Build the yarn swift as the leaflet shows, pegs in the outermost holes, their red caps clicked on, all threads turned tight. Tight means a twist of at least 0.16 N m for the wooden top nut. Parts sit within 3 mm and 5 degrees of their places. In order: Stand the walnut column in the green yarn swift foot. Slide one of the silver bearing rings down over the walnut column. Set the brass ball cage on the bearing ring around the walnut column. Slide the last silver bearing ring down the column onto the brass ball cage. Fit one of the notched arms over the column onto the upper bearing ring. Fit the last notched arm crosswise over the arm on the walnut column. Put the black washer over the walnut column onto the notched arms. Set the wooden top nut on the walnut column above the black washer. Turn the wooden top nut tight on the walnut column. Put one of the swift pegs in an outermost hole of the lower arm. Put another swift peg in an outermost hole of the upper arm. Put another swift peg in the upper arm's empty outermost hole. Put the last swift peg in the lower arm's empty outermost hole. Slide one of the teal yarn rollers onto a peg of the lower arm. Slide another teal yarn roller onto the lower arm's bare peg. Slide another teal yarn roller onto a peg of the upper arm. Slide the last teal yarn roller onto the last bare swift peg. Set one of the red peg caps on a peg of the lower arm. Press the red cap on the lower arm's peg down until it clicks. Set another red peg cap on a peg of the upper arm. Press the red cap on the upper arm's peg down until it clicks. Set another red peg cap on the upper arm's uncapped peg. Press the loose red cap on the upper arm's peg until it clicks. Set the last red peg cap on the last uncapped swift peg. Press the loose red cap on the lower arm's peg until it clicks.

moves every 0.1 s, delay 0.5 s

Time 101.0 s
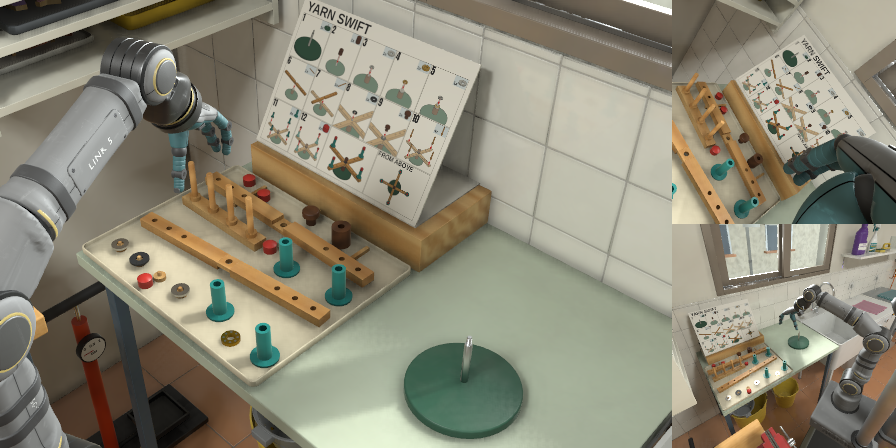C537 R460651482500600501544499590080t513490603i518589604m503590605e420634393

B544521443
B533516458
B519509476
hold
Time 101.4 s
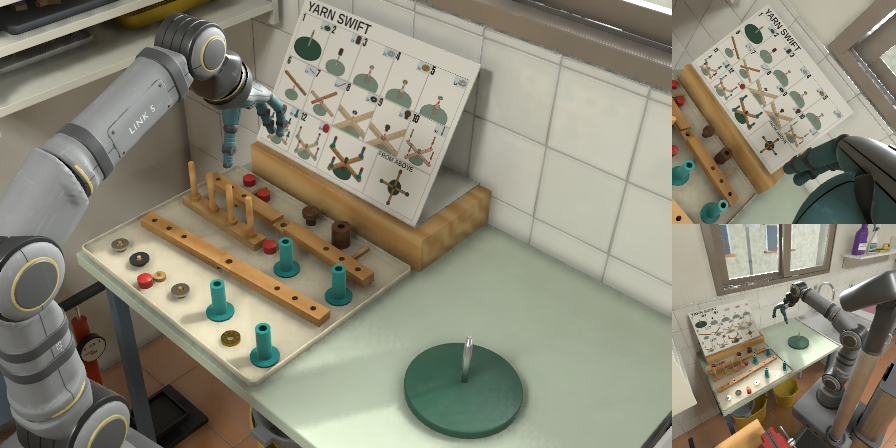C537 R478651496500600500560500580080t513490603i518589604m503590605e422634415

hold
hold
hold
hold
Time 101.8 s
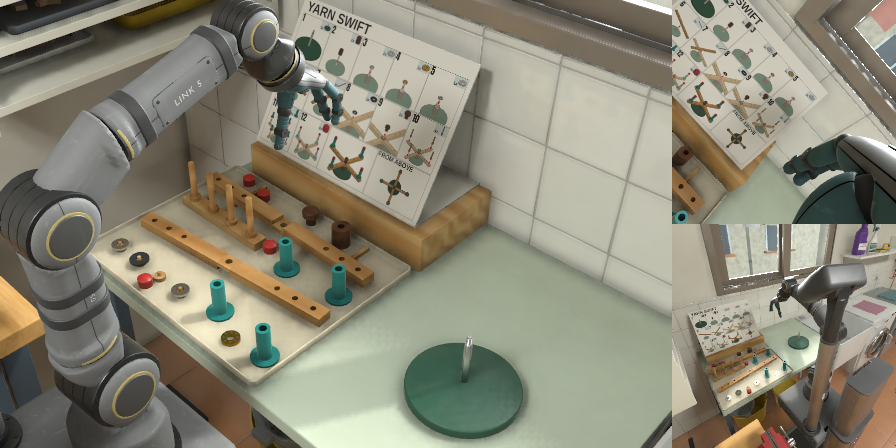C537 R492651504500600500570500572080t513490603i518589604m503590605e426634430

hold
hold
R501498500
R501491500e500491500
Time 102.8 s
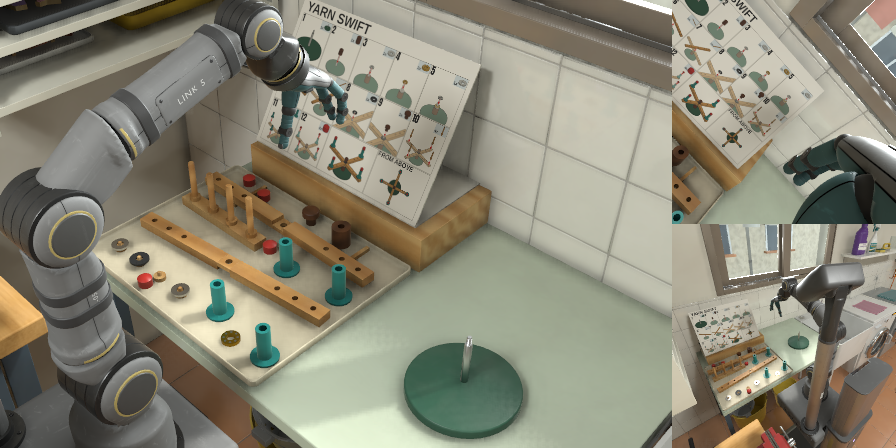C537 R492650503500600500570500571080t513490603i518589604m503590605e426633430

hold
hold
hold
R503507509500501500500t500501501i500499501m500498500
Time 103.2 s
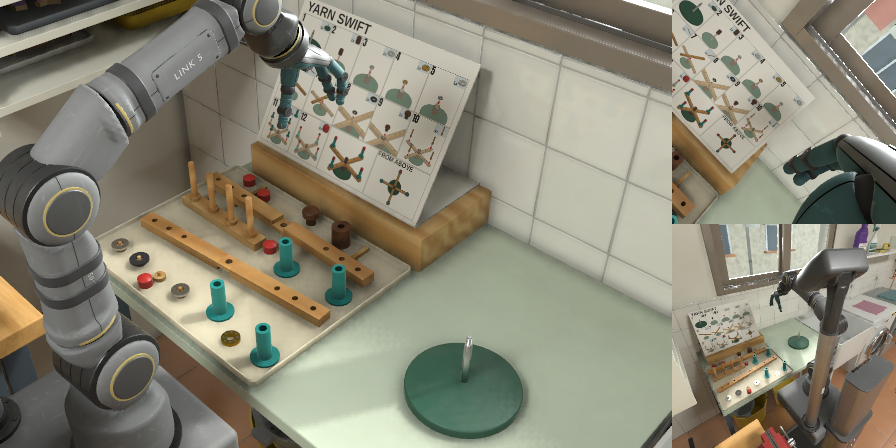C537 R492641503500600500570500572080t513490603i518589604m503590605e426624430

R505517518500503500500t500507501i500493501m500493500
R507532530500508500500t500511501i500488501m500488500
R509545537500512500500t500514501i500490500m500488500
R509555541500516500500t500513500i500494499m500488500
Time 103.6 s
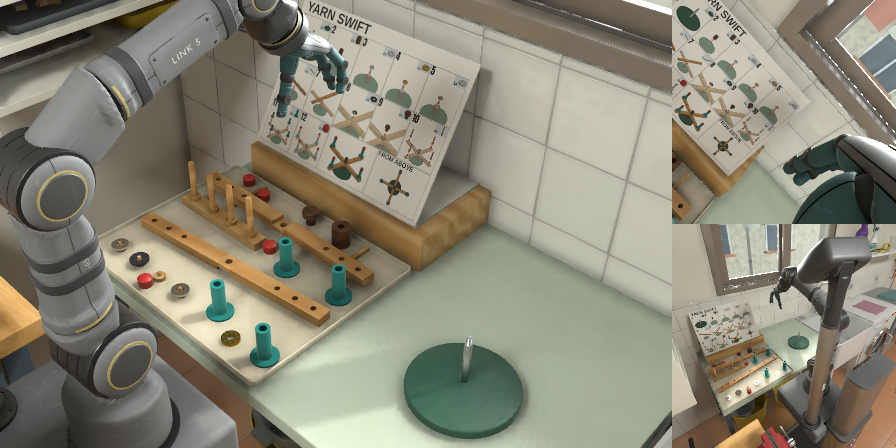C537 R492639503500600500570500571080t513490603i518589604m503590605e426622430

R510560542500518500500t500505500i500493499m500495500
R509562543501518500500t500505500i500497500m500495500
R509563542501518500500i500496500m500497500
R509564542501518500500t500506500m500498500
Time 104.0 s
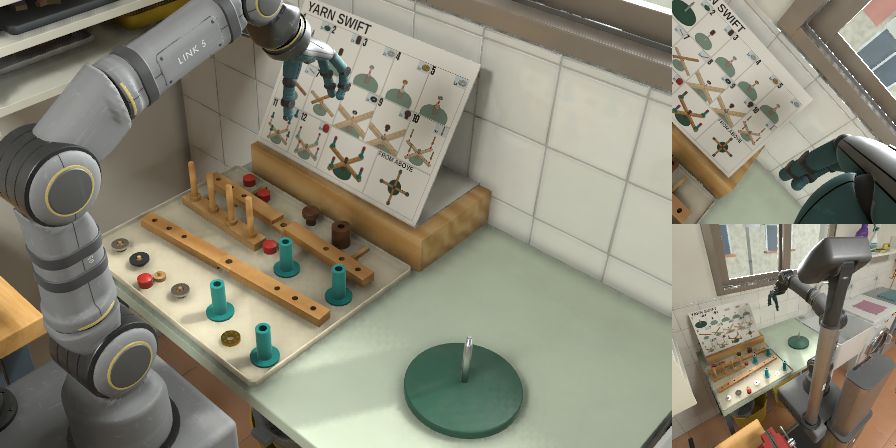C537 R494646510500600500574500567066t513500605i518577606m503579605e428622433

R509564541501519500500t501520497i500489499m500494499
R509564540500519500500t500503500i500498500m500498500
R509565540500519499500t500496500i500501500m500499500
R509565539500519499500m500502500
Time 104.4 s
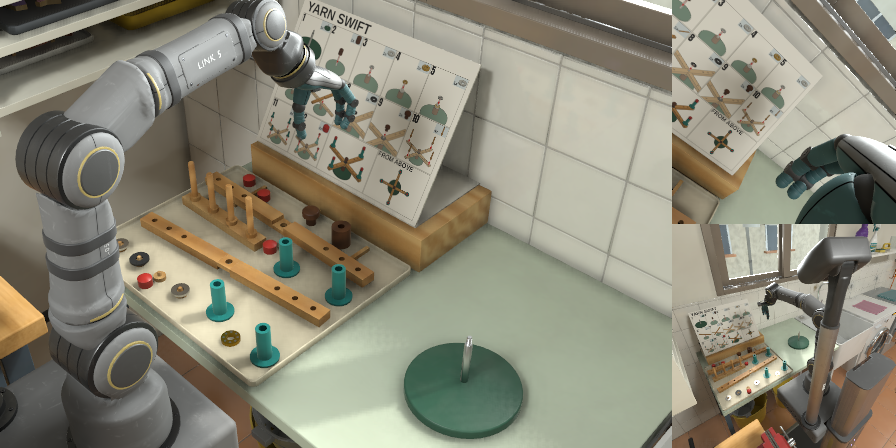C537 R497665522500600500586500552052t513507605i518572606m503572605e434622441

R509566539501519499500
R509566539501519500500m500501500
R509566537501518500500
R508565535501518500500
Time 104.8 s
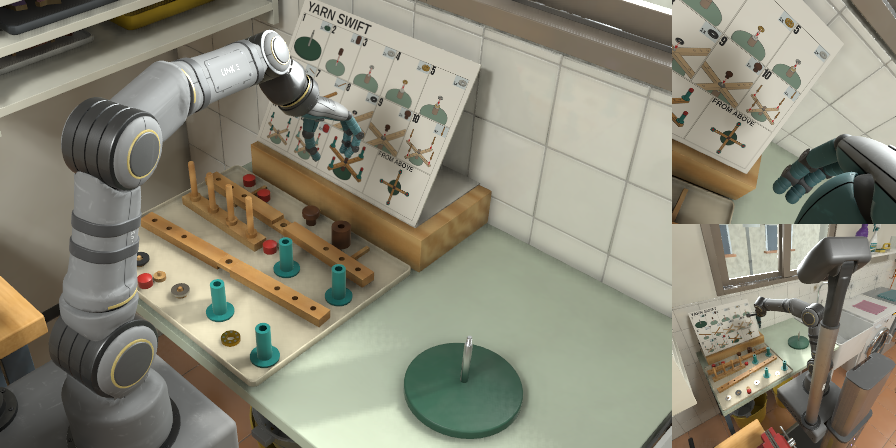C537 R499684535499600499594501534041t513515604i518568605m504569605e442626454

R507562531501516499500
R506552525501512499500
R504540518
R503525510500504500500
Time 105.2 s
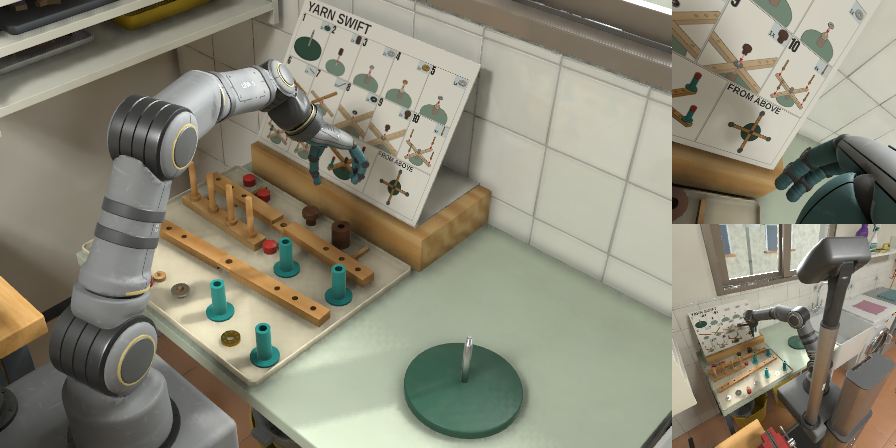C537 R502705547499600500599501514048t513509604i518570605m503570605e449635471

hold
R501505501500501500500
hold
hold
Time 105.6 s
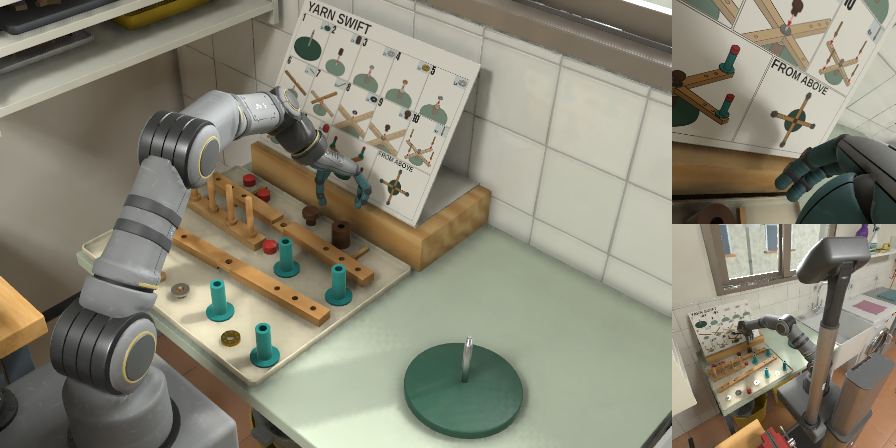C537 R503722556500600500600500499049t513509604i518570605m503570605e451649484

hold
R501499499
hold
R501498499
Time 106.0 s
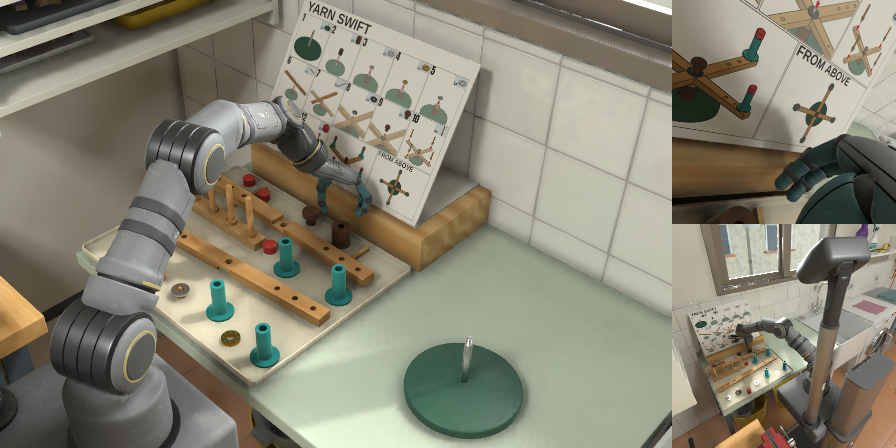C537 R504725557500600500600500498049t513509604i518570605m503570605e452652486

R502498498
hold
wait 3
R499507501
R498515502
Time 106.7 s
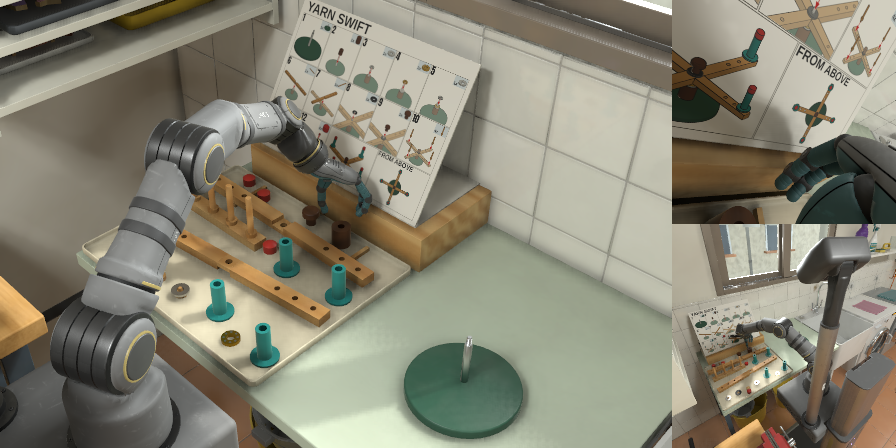C537 R504725557500600500600500498049t513509604i518570605m503570605e452651486

R498524502
R499527502t500503500i500497500m500497500
R499525501t500505500i500495500m500495500
R500520500t500505500
R500512500t500505500i500495500m500495500
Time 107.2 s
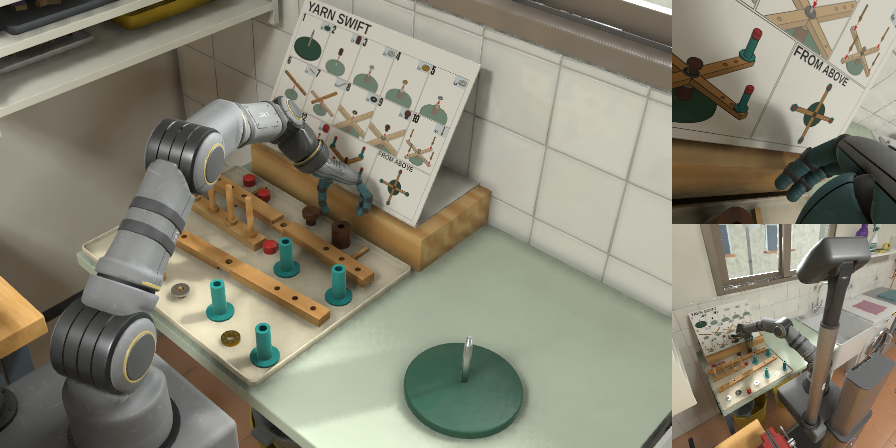C537 R504726557500600500600500498049t513509604i518570605m503570605e452652486

R501506499t500504500i500495500m500495500
Rt500504500i500495500m500495500
Rt500504500i500494500m500495500
Rt500504500i500494500m500495500
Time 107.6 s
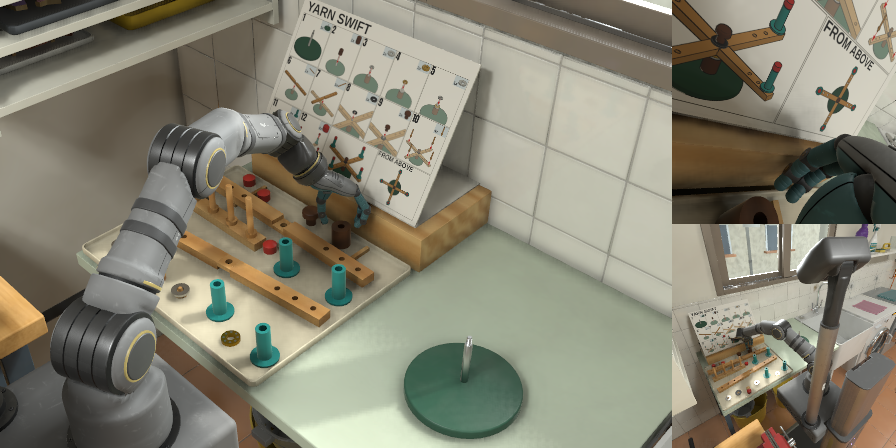C537 R503734558500600500600500498043t513512604i518567605m504567605e452656488

Rt500499500i500499500m500495500
Rt500501500i500498500m499500500
Rt500508499i500495499m500499500
Rt501515497i500491498m500498499
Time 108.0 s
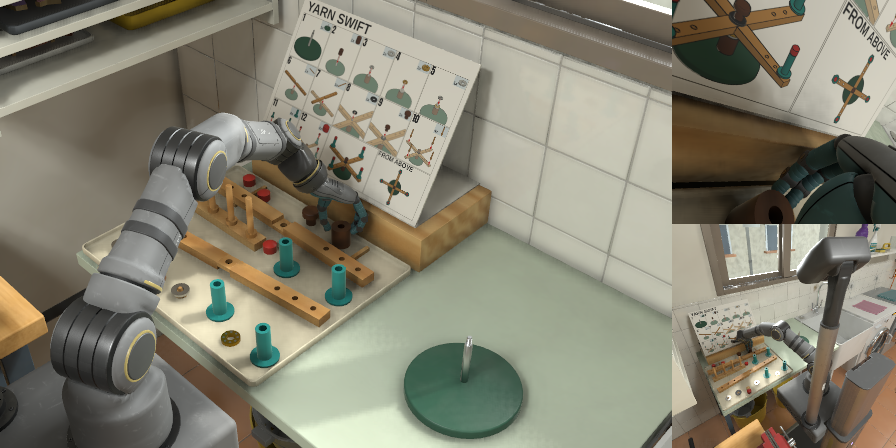C537 R503736558500600500600500498033t513516605i518562606m504561605e452656489

Rt501513497
R500499500t501513497i499490497m500495498
R500494500
R501487498t501513497
R504478493t501514497
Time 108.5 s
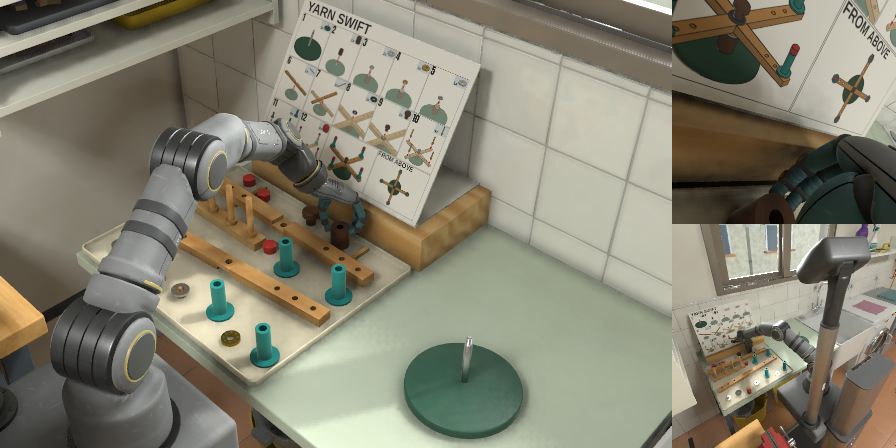C537 R503736558500600500600500498028t513518605i518559606m503559605e452656489

R509472484m501495499
R516467470i500490498
R523464456t501515497
R529464444
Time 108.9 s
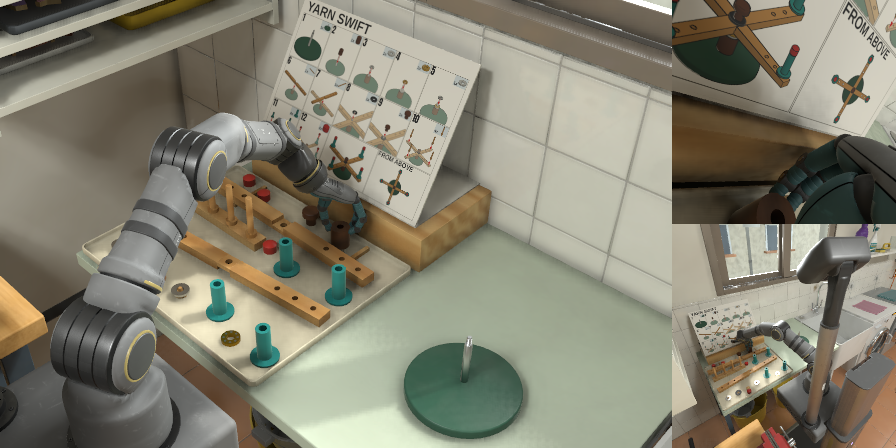C537 R503735558500600500600500498027t513518604i517558605m503558605e452656488

R532466437500500499500t501517496i499489497m500494498
R534470433
R535473432
R536476431
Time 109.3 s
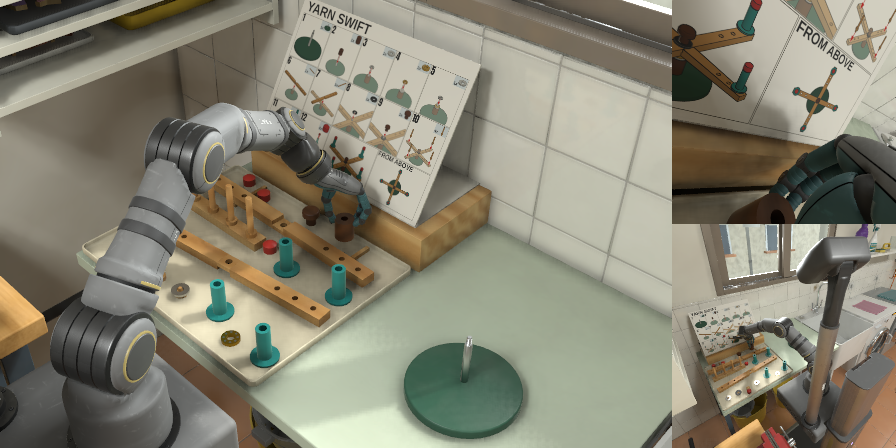C537 R507726551500600500600500498027t513518604i518558605m503558605e452648483

R536478431
R536479431
R536480431
R536482430
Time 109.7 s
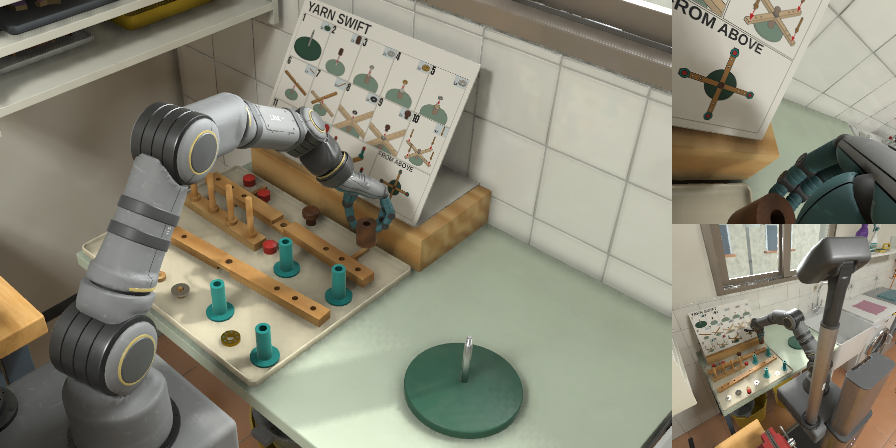C537 R517716532501600501600499498027t513518604i518558605m503558605e452636470

R536483430499500499500
R536485430
R536486430
R536490431
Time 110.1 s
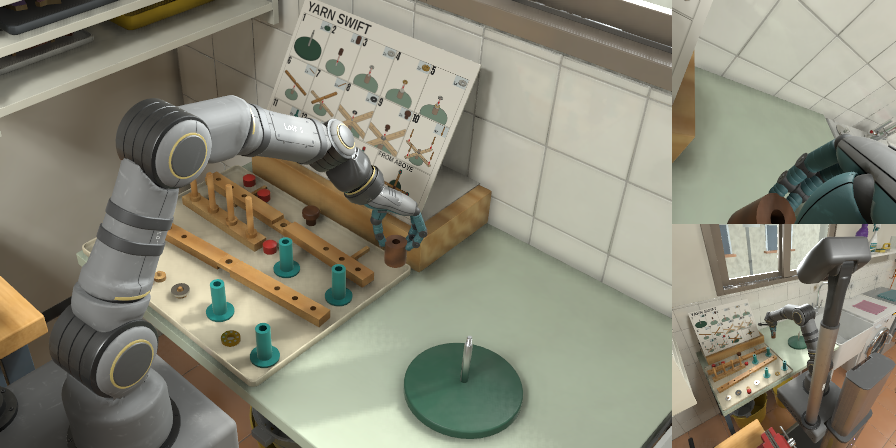C537 R528710511501600500600499498027t513518604i518558605m503558605e451630458

R534493434
R529498445
R522502458
R514503474
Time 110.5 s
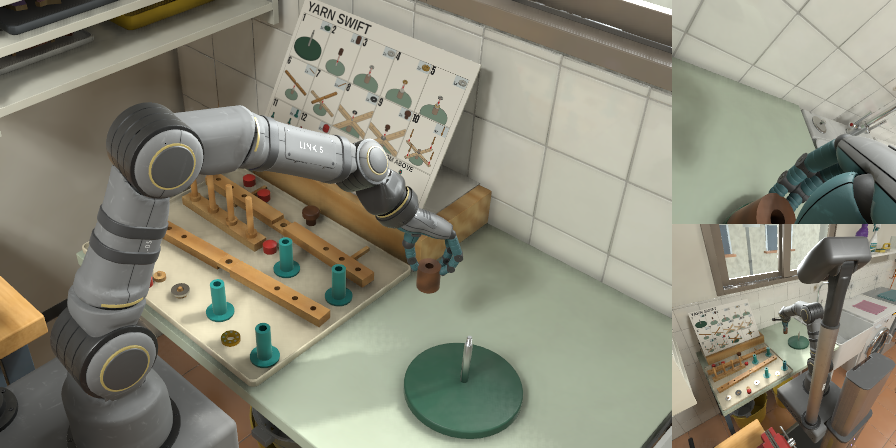C537 R539705490502600500600498498027t513518604i518558605m503558605e451627450

hold
R503501495
hold
hold
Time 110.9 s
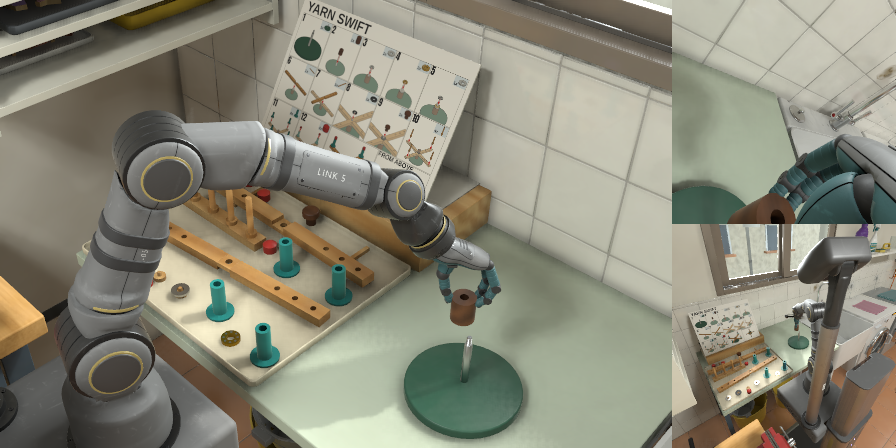C537 R549704471502600500600498498027t513518604i518558605m503558605e453627445

hold
hold
hold
R500500501
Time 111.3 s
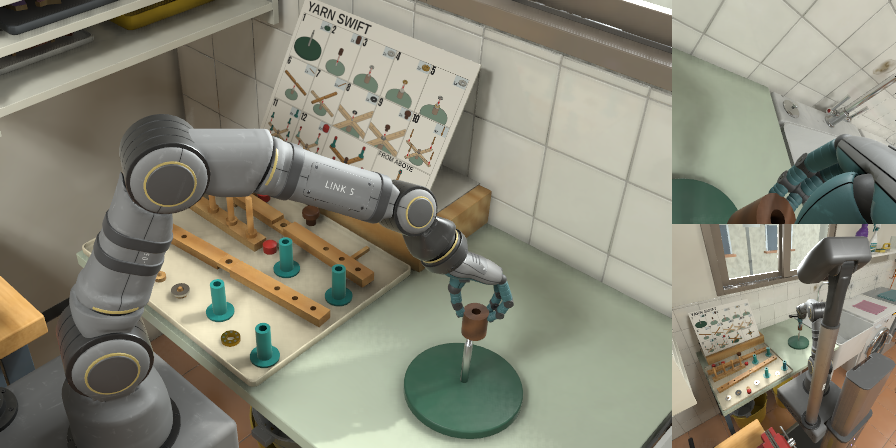C537 R550704468502600500600498498027t513518604i518558605m503558605e455627444

hold
hold
R500500501
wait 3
R499503501501500501500
R498507502502500503500
R498511502
R499513501
R500514501
R500514501
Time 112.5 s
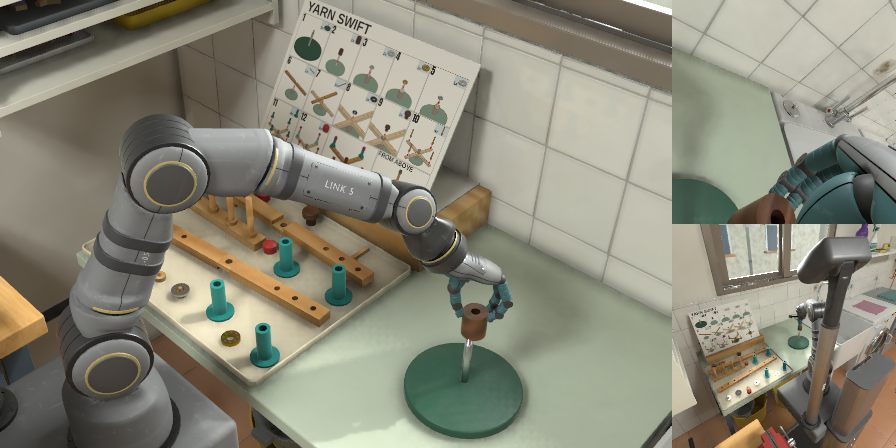C537 R550704468502600500600498498027t513518604i518558605m503558605e455627445

R500512501
R500508500
R501505499
R501504498
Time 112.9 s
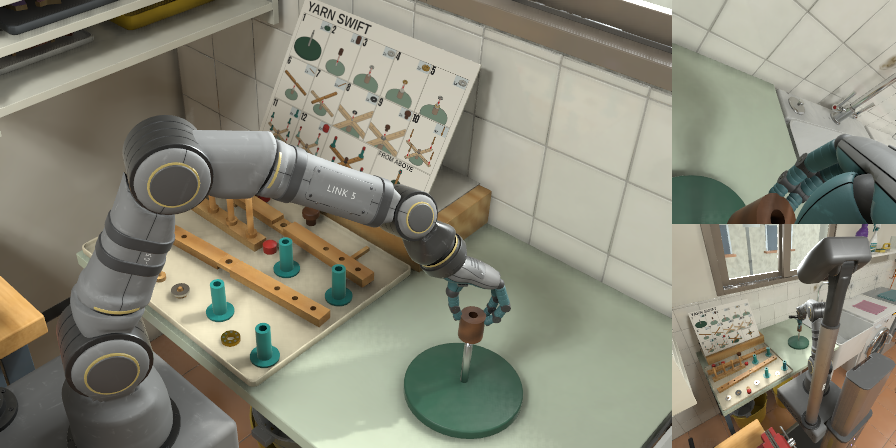C537 R550707469500600501600500498027t513518604i518558605m503558605e456628445

R501507499
R501511500
R500520501
R500528501
